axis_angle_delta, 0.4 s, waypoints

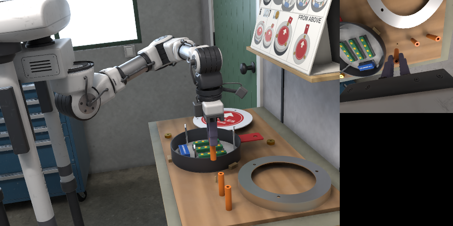R 607 -160 145, 1 -1 -100, -2 -100 1, 15. Base. Camera 426 -1020 564, 8 93 -35, 99 -12 -10

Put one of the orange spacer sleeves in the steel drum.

position: -3.2 6.8 2.8; rotation: 0.49 0.83 0.27 0.2; gripper: 0.0
base: 0.0 0.0 0.0
